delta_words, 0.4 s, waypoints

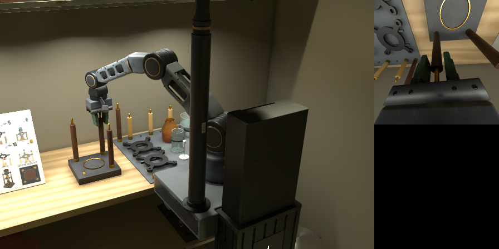R -353 686 1541, 0 100 0, -81 0 -58, 30. Base. Camera 880, 1 41 91, 100 -2 0

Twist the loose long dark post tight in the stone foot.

R away 1 ccw 6 close 16 B500500500
